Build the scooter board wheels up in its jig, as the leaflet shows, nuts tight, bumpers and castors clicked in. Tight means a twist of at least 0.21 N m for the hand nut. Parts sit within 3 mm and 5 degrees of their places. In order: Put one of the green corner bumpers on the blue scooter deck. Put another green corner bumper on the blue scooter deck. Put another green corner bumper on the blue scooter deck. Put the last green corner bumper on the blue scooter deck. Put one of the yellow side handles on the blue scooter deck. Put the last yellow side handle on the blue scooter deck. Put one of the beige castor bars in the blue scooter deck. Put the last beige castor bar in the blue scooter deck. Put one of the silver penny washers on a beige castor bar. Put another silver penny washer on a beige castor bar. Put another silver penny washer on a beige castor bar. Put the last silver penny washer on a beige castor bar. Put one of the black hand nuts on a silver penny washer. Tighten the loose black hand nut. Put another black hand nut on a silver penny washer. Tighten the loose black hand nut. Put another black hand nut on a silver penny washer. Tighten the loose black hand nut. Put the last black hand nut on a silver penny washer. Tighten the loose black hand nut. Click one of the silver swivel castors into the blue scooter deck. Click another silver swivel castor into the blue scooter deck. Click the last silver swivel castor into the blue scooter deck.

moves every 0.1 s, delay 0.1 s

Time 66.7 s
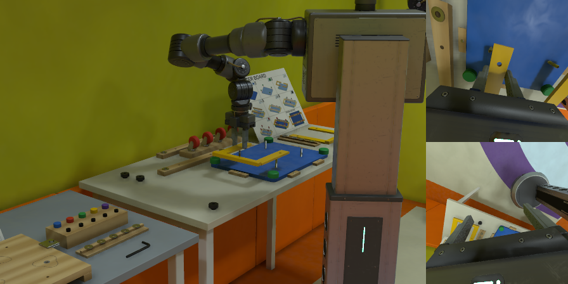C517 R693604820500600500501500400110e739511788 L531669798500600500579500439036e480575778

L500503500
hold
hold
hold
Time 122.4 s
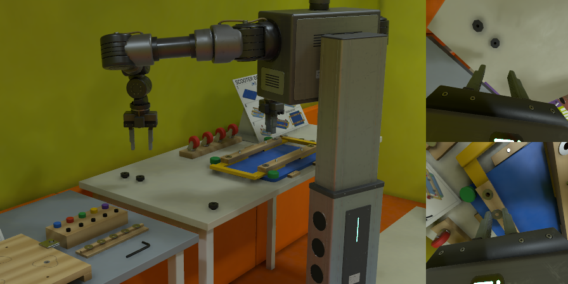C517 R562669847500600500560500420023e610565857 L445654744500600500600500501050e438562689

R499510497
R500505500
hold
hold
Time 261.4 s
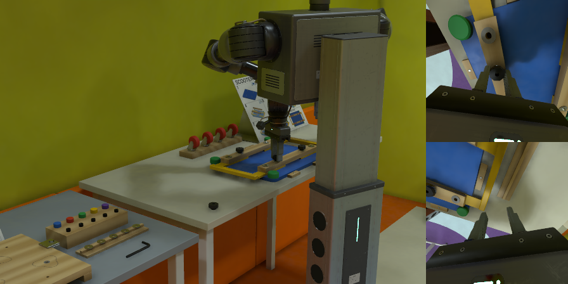C517 R612654862500600500504500600043e666557861 L564675782500600500477500597031e511578789

L500500500500565500500
L500500500500565500500e501500500
L500500500500565500500e500501500
L500500500500565500500
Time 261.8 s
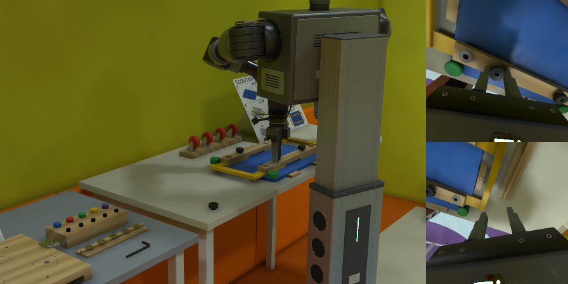C517 R612654862500600500504500600043e666557861 L564675782500600500562500578031e511578789

L500500500500566500500e499503499
L500500501500566500500
L500500501500565500500
L500500501500565500500e499500500
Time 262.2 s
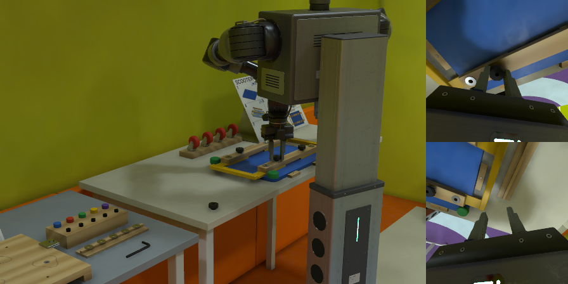C517 R612654862500600500504500600043e666557861 L564675781500600500600500500031e512577789

L500500501500566500500
L501500501500565499500e498503499
L501500500500565499500e498503499
L501500500500566499500
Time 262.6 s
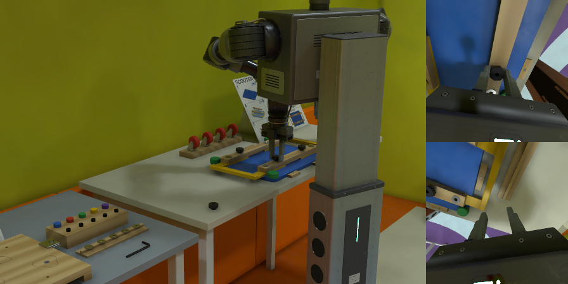C517 R612654862500600500504500600043e666557861 L564675782500600500571500430031e511578789

L501500500500566499500e499499500
L501500500500565500500e499500500
L501500500500565500500
L501500500500566500500e499503499
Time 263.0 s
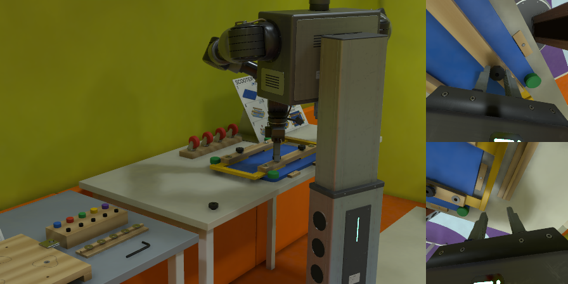C517 R612654863500600500504500600043e666557861 L564675782500600500479500402031e511577789

L501500500500566500500
L501500500500565500500
L501500499500561500500
L501500499500540500500
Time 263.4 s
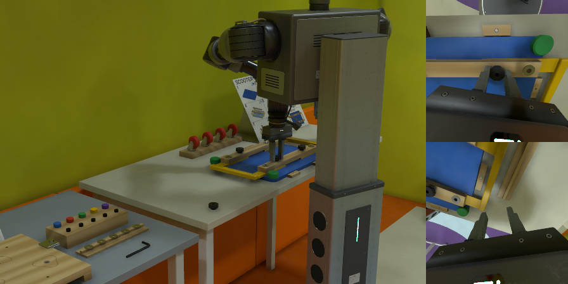C517 R612654862500600500504500600043e666557861 L564675782500600500410500456031e512576790

L500500499499517500500
hold
hold
hold
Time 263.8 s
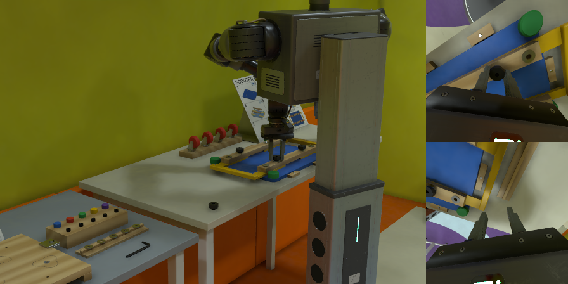C517 R612654863500600500504500600043e666557861 L564675782500600500402500480031e513575790

hold
L500500499500475500512
L500500499500450500500
L500500499500436500500
L500500501500434500500
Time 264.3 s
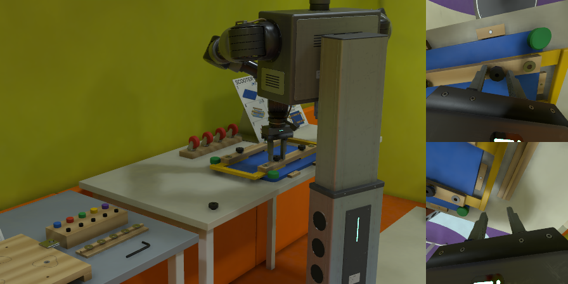C517 R612654862500600500504500600043e666557861 L564675782500600500426500433043e511578789

L500500500500434500500
L500500500500434500500
L500500500500434500500e500503499
L500500500500434501500
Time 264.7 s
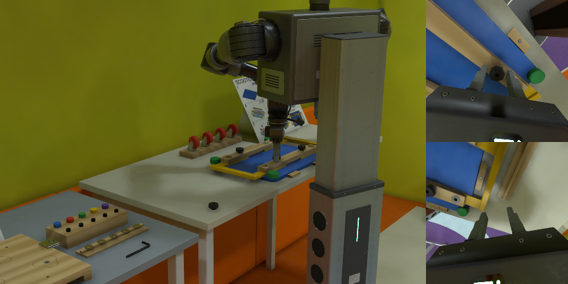C517 R612654863500600500504500600043e666557861 L564675782500600500507500400043e509582787

L500499500500435501500e501501500
L500500500500436500500e501497501
L500500500500435500500
L500500500500435500500e499500500
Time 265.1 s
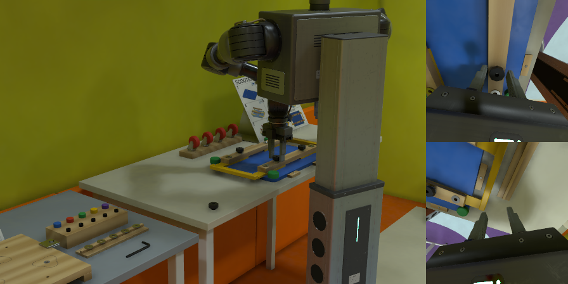C517 R612654862500600500504500600043e666557861 L564675782500600500582500443043e509582788

L499500500500434500500e501497501
L500500500500435500500
L500500499500435500500e501500500
L500500499500434501500e502499501
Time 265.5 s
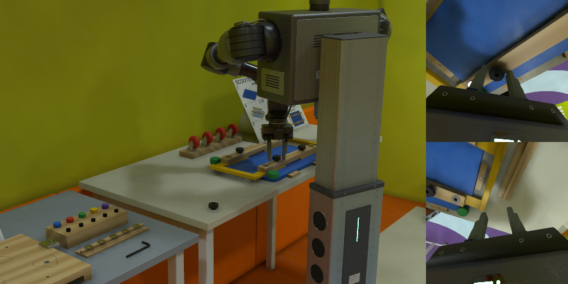C517 R612654862500600500504500600043e666557861 L564675782500600500596500529043e509582788

L500500500500435501500
L500500500500435500500e499503499
L500500500500435500500e500499500
L500499500500435500500
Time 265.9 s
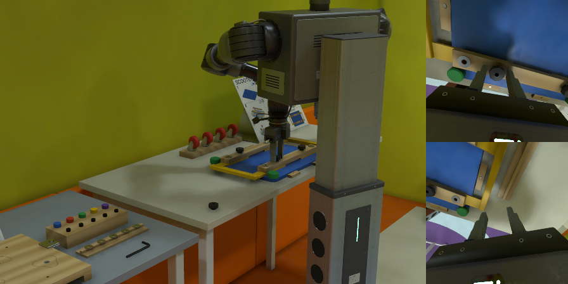C517 R612654863500600500504500600043e666557861 L564675782500600500538500593043e509582788

L500500500500434500500e500500500
L500500500500434500500e501497501
L500500500500435500500
L500500499500435500500e500498501
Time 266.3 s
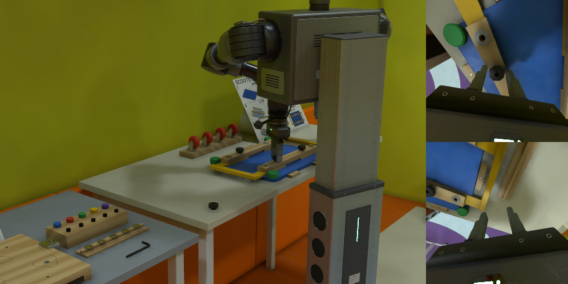C517 R612654863500600500504500600043e666557861 L564675782500600500451500587043e509583787

L499500499500435500500e501498501
L500499500500439500500
L500500500499460500500
L500500500500482500500
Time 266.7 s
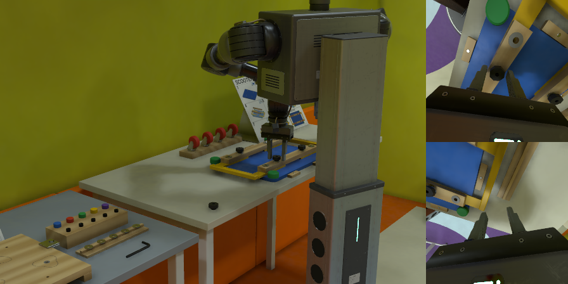C517 R612654862500600500504500600043e666557861 L564675782500600500404500527043e509584787

hold
hold
hold
L500500500500526500480e502492503
L500500500500550500500
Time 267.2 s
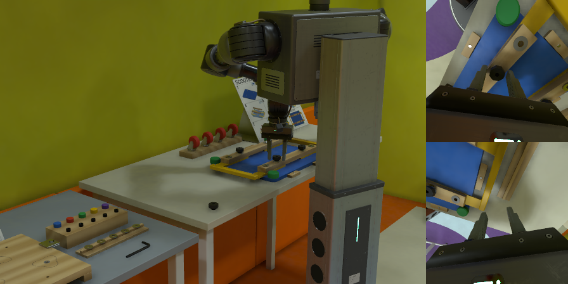C517 R612654862500600500504500600043e666557861 L564675782500600500404500526043e509583787

L500500500500564500500
L500500499500565500500e505488504
L500500499500566500500
L500500499500565500500e501497501
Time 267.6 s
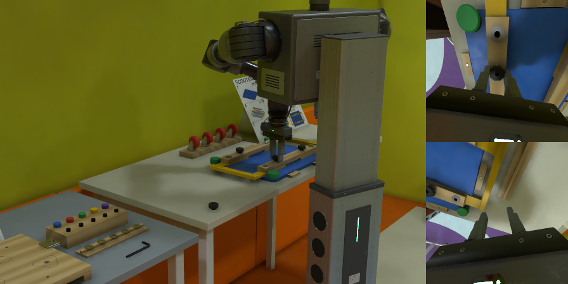C517 R612654862500600500504500600043e666557861 L565675782500600500447500585031e511579789

L499500500500565500500
L499500500500565500500e499502499
L499500500500566500500e499502499
L499500500500565500500
